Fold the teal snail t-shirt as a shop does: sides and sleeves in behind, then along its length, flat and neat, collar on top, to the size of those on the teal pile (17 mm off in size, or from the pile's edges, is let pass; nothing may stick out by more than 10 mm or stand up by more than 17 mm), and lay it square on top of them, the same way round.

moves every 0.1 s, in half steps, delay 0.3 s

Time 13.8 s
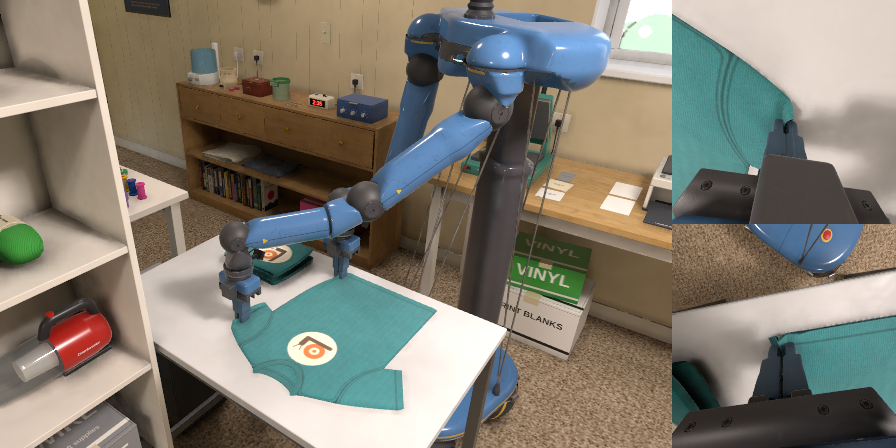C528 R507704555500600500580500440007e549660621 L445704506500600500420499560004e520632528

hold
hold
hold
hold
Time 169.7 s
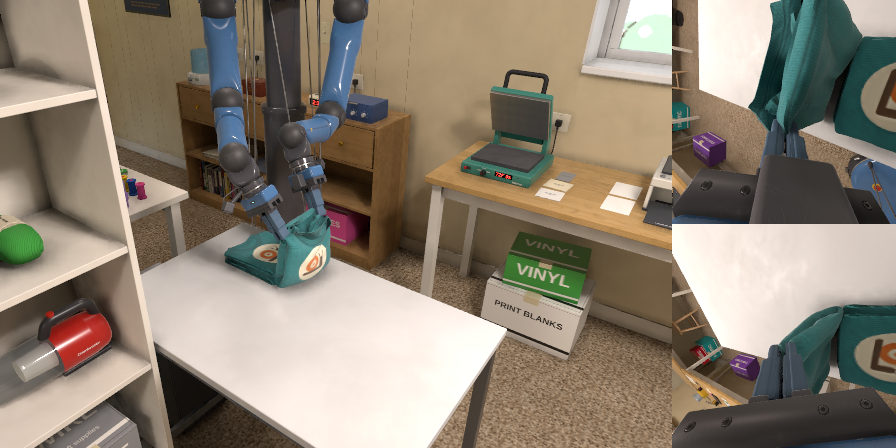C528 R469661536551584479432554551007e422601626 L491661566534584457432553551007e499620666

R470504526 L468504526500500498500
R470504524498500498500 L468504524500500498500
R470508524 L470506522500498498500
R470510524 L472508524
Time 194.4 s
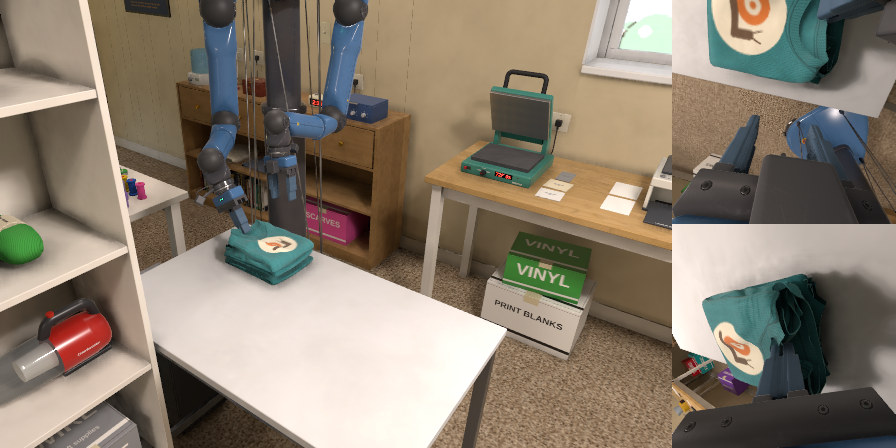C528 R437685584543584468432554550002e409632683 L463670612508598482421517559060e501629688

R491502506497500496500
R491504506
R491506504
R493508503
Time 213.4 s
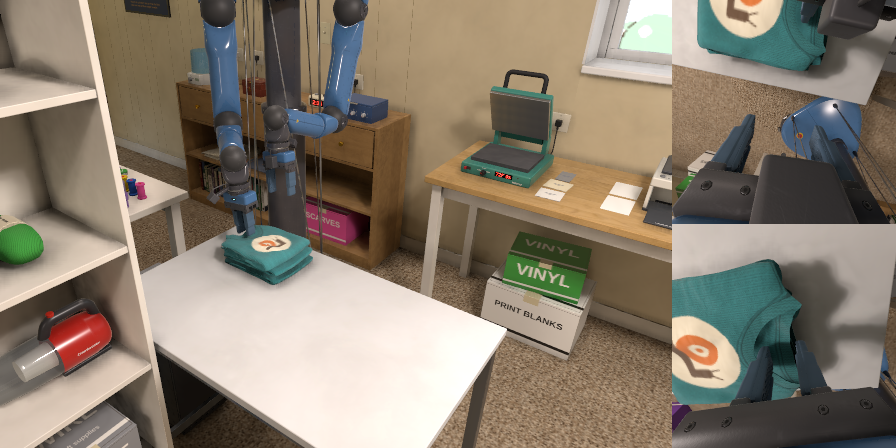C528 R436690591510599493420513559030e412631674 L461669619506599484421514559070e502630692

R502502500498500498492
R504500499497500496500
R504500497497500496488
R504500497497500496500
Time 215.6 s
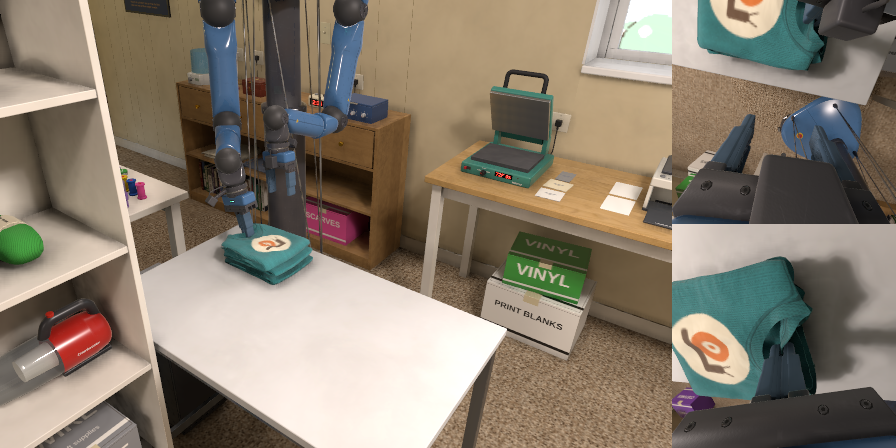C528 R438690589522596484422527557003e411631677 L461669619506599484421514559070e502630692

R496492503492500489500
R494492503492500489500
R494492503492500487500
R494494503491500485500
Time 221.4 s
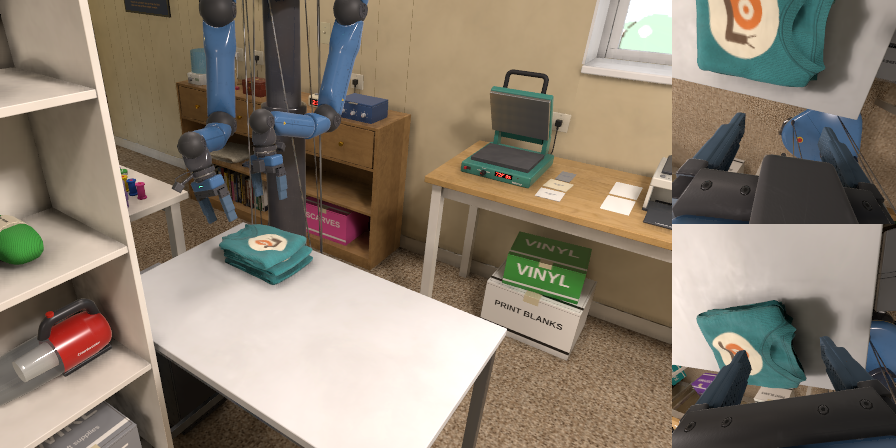C528 R420675584532593484425535556090e407631672 L452670614509598483421518559093e495627686

R496490476508500509500 L482502491498500498500
R497494486505500505500 L491500496
L498500500
hold
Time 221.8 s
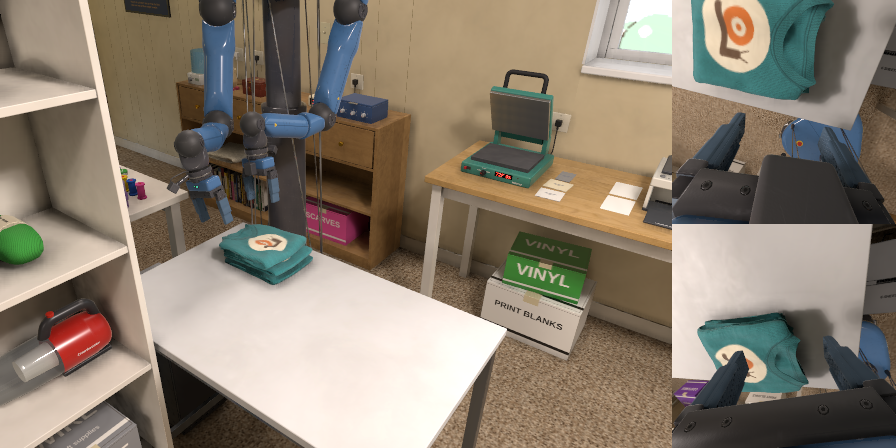C528 R418672577524597493422524558093e407627660 L447672611511598481421520558093e491625683

hold
hold
L510502488503500504460
L520502474507500507460
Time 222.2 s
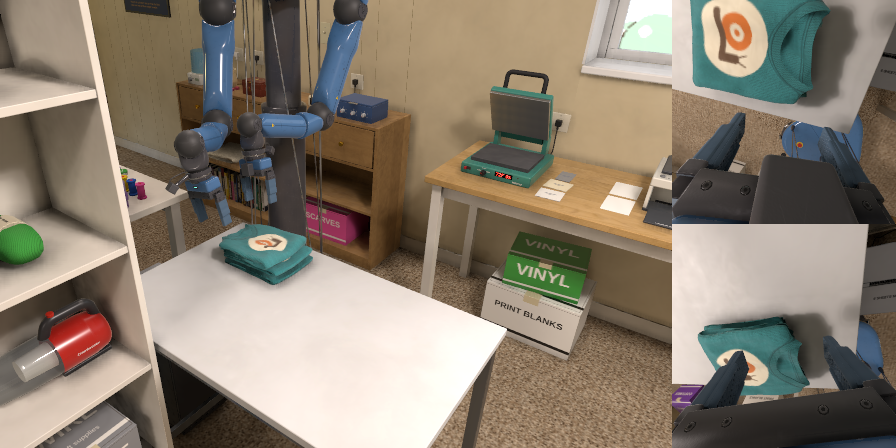C528 R417672575522598495421520558093e407626657 L446672610512597481422521558093e490625682

L526502465510500510460
L531502460510500512500
L534504455510500512460
L536502453510500512469
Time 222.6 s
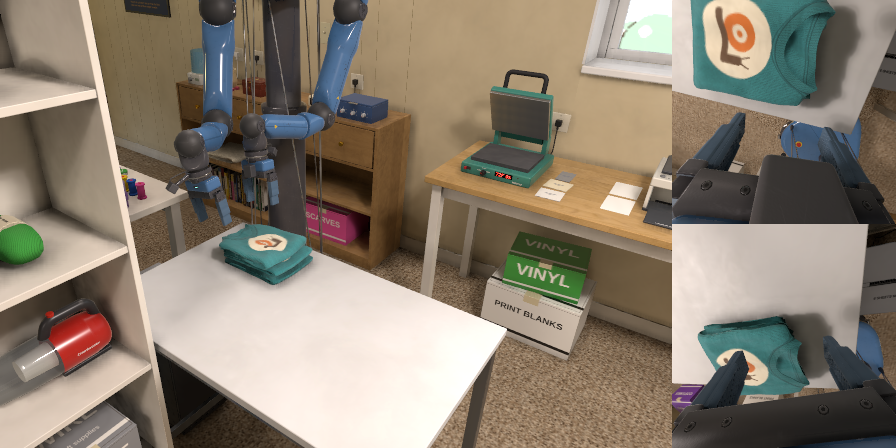C528 R417672575522598495421520558093e407626657 L448672608509598483421517559093e491624680

L538502452511500514500
L538502452513500514500
L534502455512498512500
L531502458510498512500
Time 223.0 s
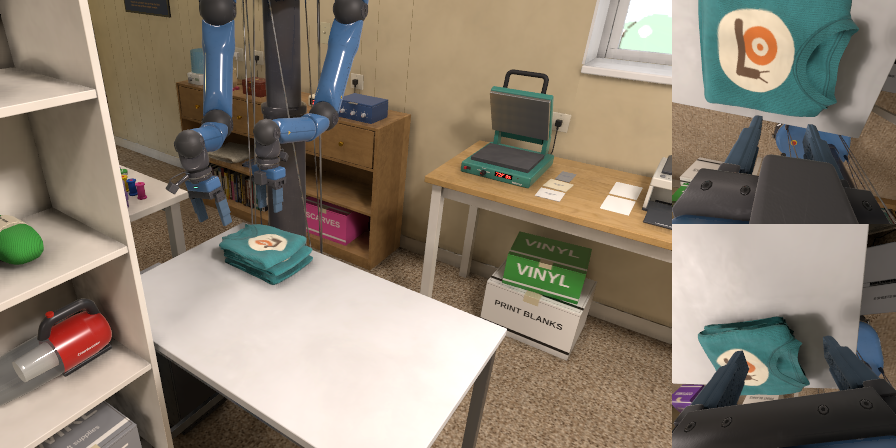C528 R417672575522598495421520558093e407626657 L455673598500600492420505560053e494622672

L528502464508500511500
L521500474505500507500
L512498486503500504500
hold
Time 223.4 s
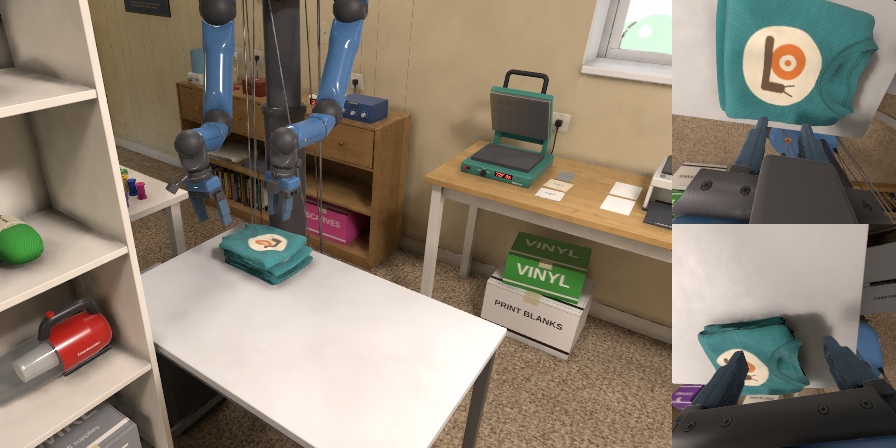C528 R417672575522598495421520558093e407626657 L463674587490599501420491559040e497617662

hold
hold
L500500500
hold
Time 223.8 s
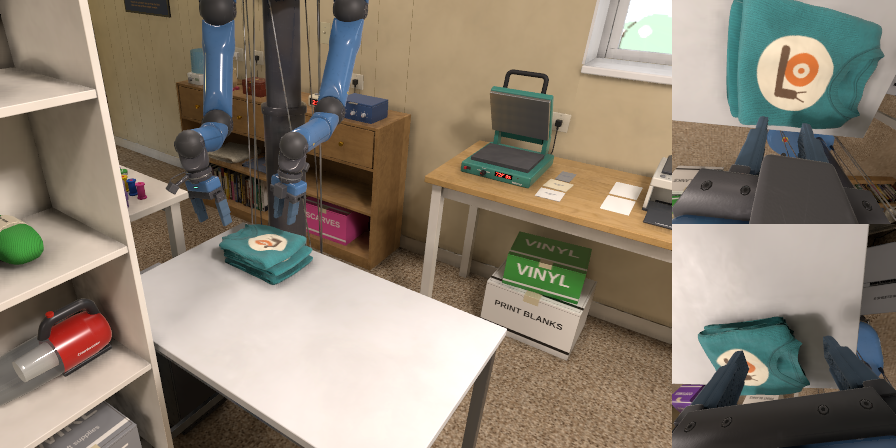C528 R417672575522598495421520558093e407626657 L466674584486599504420486559040e498614657

R502500500 L502500500
R504500499500498500500 L502498502 B501501498
R506498499 L505498503500498500500 B501501496
R506498499500498500500 L507500503 B501502495
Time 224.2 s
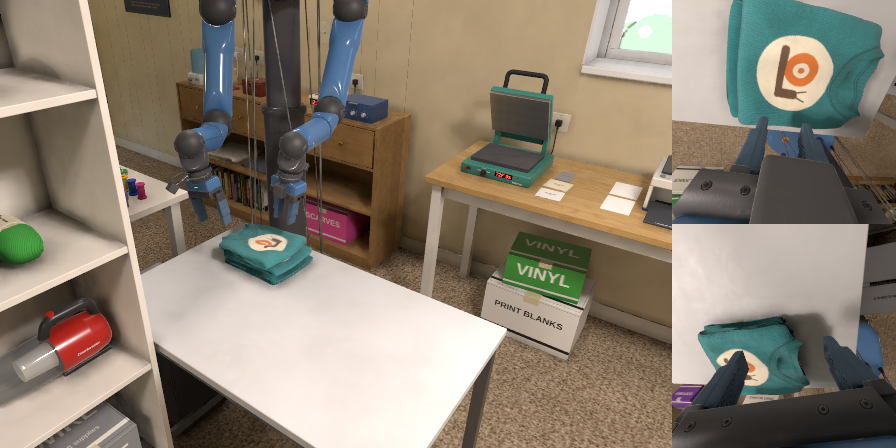C528 R417672575522598495421520558093e407626657 L466674584486599504420486559040e498614657

R508500500500498500500 L509500502500498500500 B501503494
R510500500500496500500 L509500504500496500500 B502503492
R512500498 L511500506500496500500 B502503490
R514498497500496500500 L511500504500496500500 B502504489
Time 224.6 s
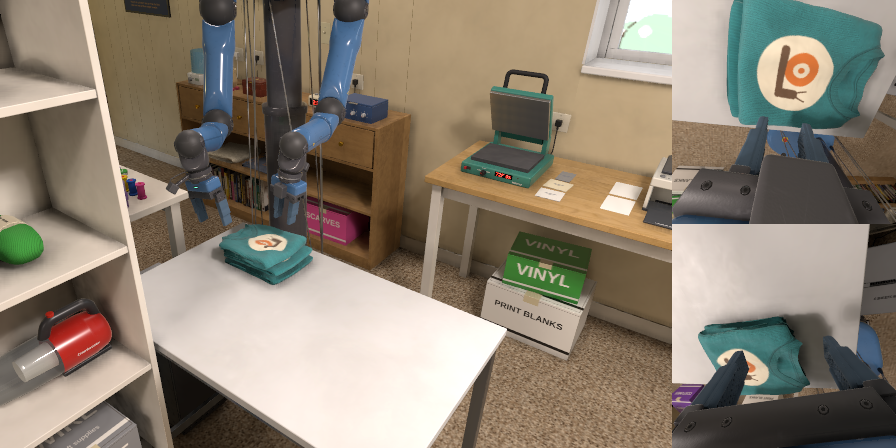C528 R418672575522598495421520558093e407625657 L466674584486599504420486559040e498615657

R514500497500494500500 L513500504500496500500 B503504488
R516500497500494500500 L515498505500494500500 B503505487
R520500496500494500500 L518500507500494500500 B503505486
R522498496500494500500 L518500509500494500500 B503506485
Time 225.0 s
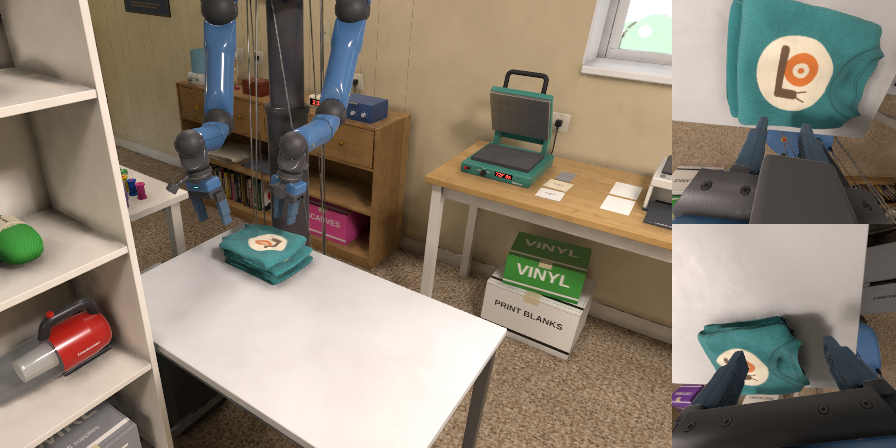C528 R417672575522598495421520558093e408625657 L465674584486599504420486559040e499616657

R522498498500494500500 L518500509500494500500 B504506484
R522498498500494498500 L520500507500492500500 B504506482
R522500496498492498500 L522500508500492500500 B504506481
R523500494500492500500 L522498508500492500500 B505507481
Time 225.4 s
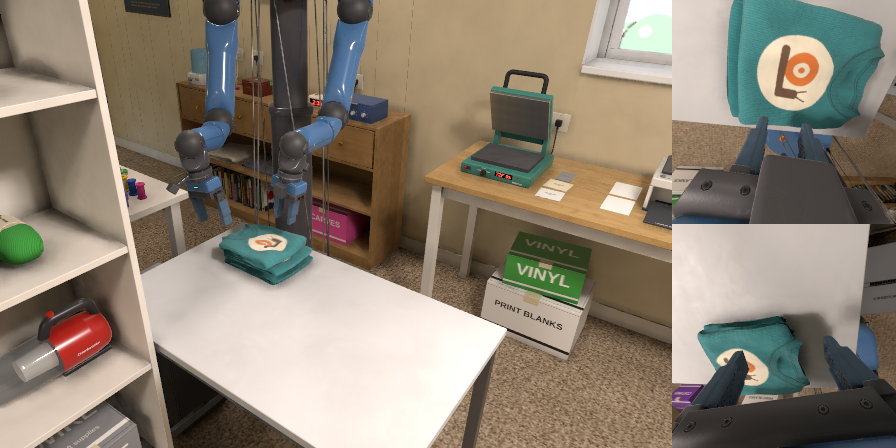C528 R418672575521598495421520558093e409625657 L466674584486599504420486559040e501618657

R526500495500492500500 L522500510500492500500 B505508480
R528500495500492500500 L524500510500492500500 B505508479
R528500497500492500500 L526500509500492500500 B505508478
R528498497500492500500 L527500511500492500500 B505508478
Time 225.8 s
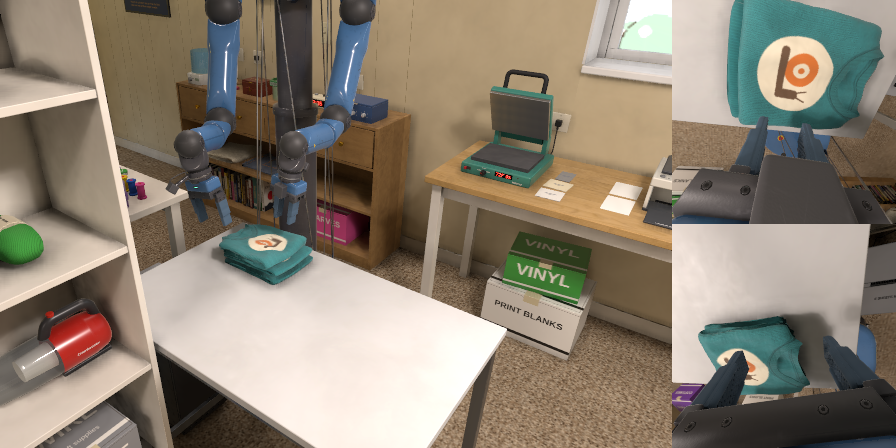C528 R418672575522597495421521558093e410624657 L466674583486599504420486559040e503620656

R528498495500490500500 L524500510500492500500 B505508477
R529498494500490500500 L525500512502490500500 B505508477
R529500494500492500500 L525500512502490500500 B505508476
R529500494500492500500 L526500509500490500500 B505509476
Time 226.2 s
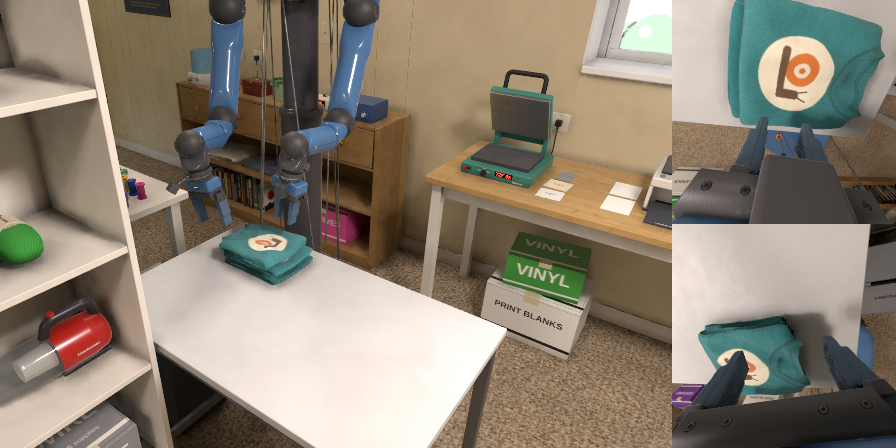C528 R418672575522597495421521558093e411623657 L466674583486599504421486559040e506623654

R530500496500490500500 L527498511500490500500 B506509476
R530498496500490500500 L529498511500490500500 B506509476
R531498494500490500500 L529500511500492500500 B506509476
R529500494500490500500 L526500509500492500500 B505509476
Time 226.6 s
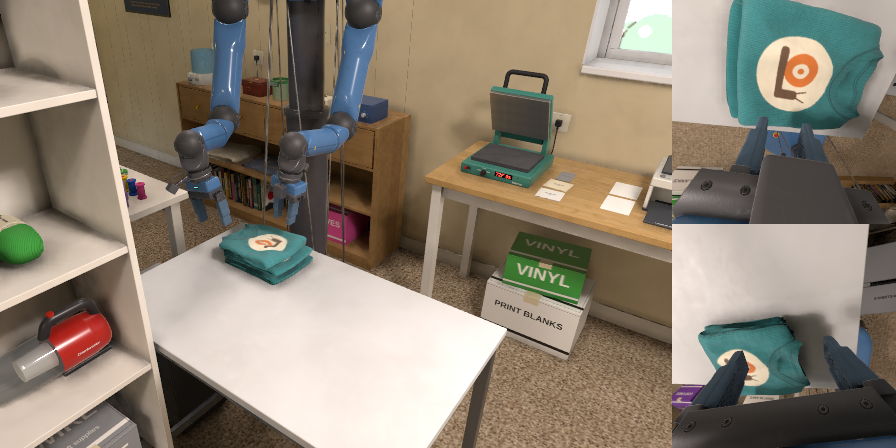C528 R417672575522597495422521559093e413622657 L466674583486599504420486559040e508625653

R530500496500490500500 L527500511500490500500 B505508476
R530500496500492500500 L525500512500490500500 B505508476
R528498497500492498500 L525500512500492500500 B506508477
R528498495500490498500 L524500510500492500500 B505508478
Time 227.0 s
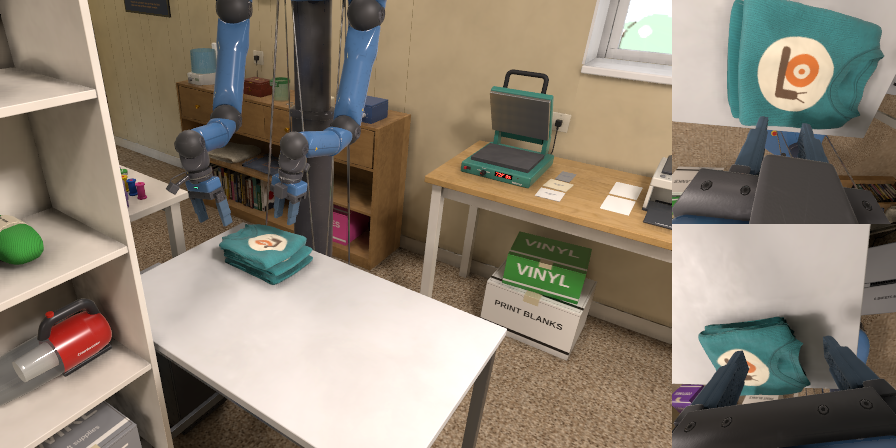C528 R418672575521598495421520558093e415621657 L466674583485599504421486559040e511627651

R527500493500490500500 L526500509500490498500 B505508478
R528500495500492500500 L524500510500490498500 B505508478
R526498497500492500500 L524500510500492500500 B505508479
R526498495500492500500 L522500508500492500500 B505508480
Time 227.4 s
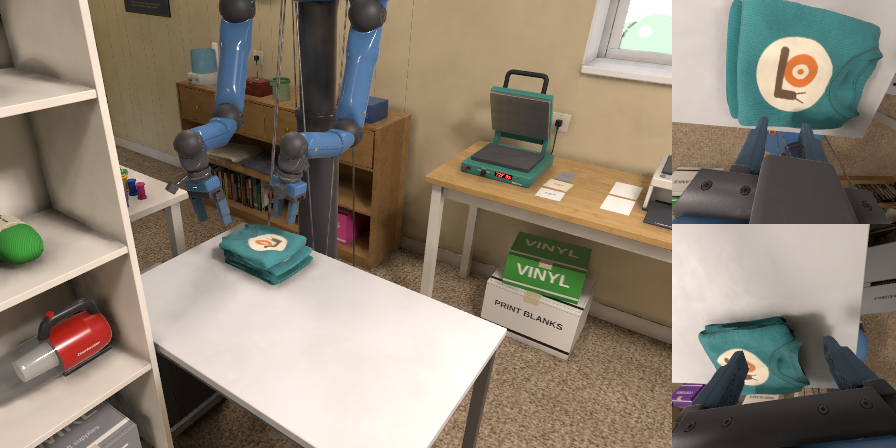C528 R417672575522597495421521558093e416621657 L465674583486599504421486559040e513629649

R526500495498492500500 L522500510500492500500 B504507480
R522500496498492500500 L520500508500494500500 B504506481
R520500498500494500500 L518498509500494500500 B504506483
R520498498500494500500 L518498509500494500500 B504506484
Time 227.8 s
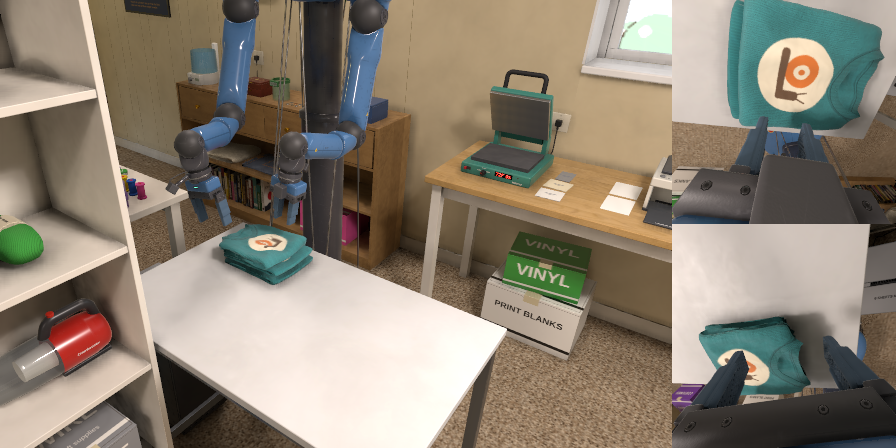C528 R418672574522597495422521558093e417620656 L466674583486599504420486559040e515630648

R520500496500494500500 L518500507500494500500 B503506485
R518500497500494500500 L517500505500494500500 B503505486
R518500497500496500500 L515500505500494500500 B503505487
R516498497500496500500 L513500506500496500500 B503504488
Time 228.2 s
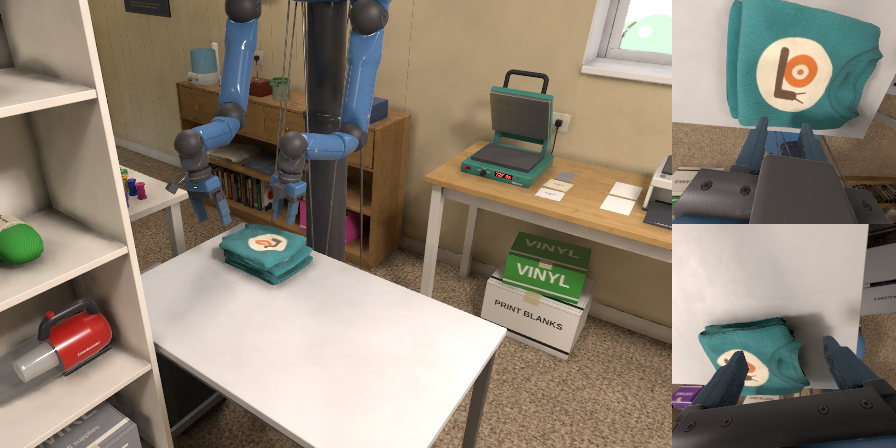C528 R417672575522597494421521558093e419620657 L465674583486599504421486559040e517631647

R512498498500496500500 L511500504500496500500 B502504489
R510498498500496500500 L509500504500496500500 B502503491
R510500498 L509498504 B502503492
R508500499500498500500 L507498503500498500500 B502502494
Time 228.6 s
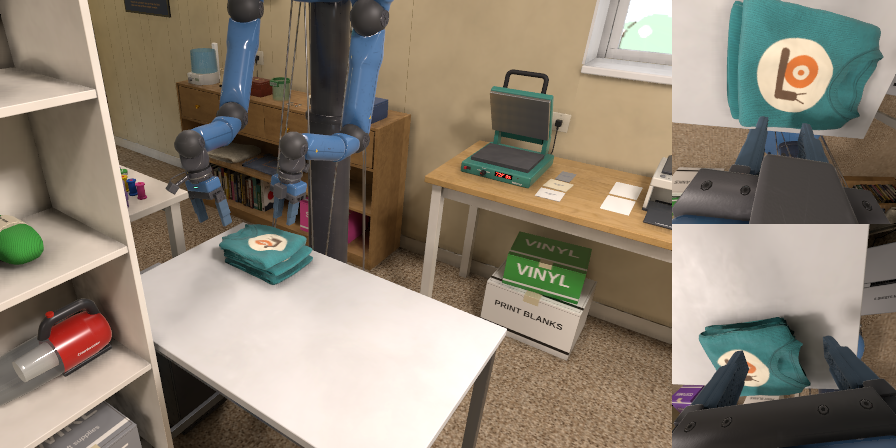C528 R417672575521598495422520559093e420619656 L465674583486599504421486560040e518632646

R506498499500498500500 L505500503 B501502495
R504498499 L504500501500498500500 B500501497
B500501498
hold
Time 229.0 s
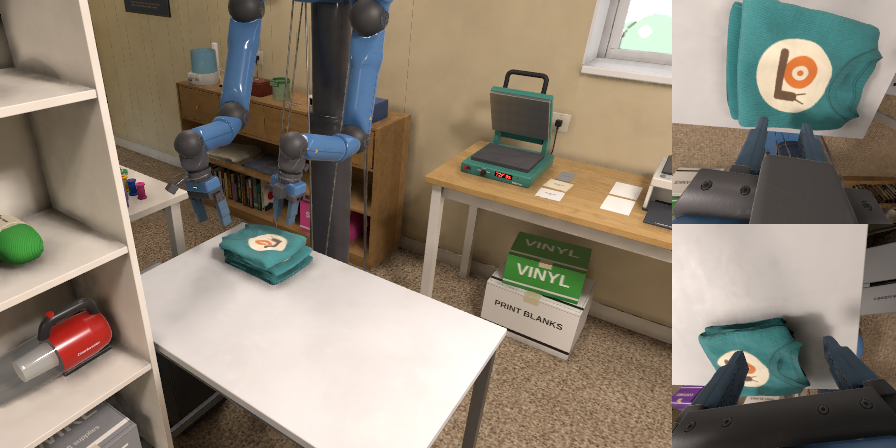C528 R417672575521598495422520559093e420619656 L465674583485599504421486560040e518632645

L500500502
hold
R500500500500498500500
hold
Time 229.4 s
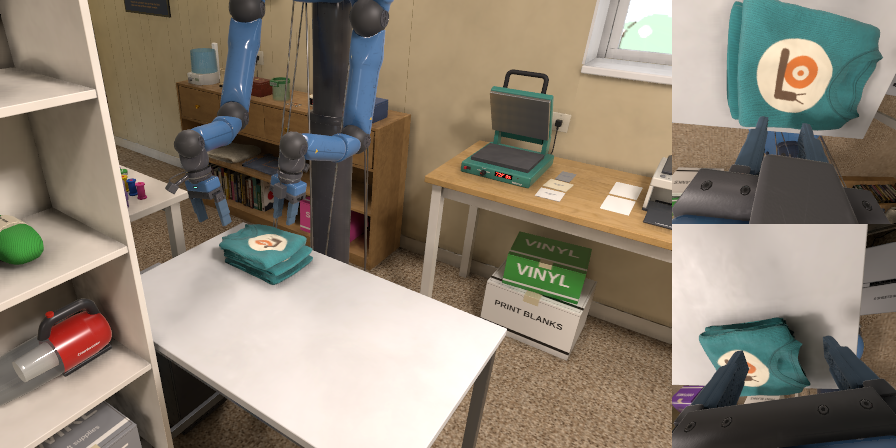C528 R417672575521598494422520559093e420619656 L465674583485599504421486559040e519632645

hold
L502504491500500500488
L507508482502500502500
L508510476
L509510472504500501500
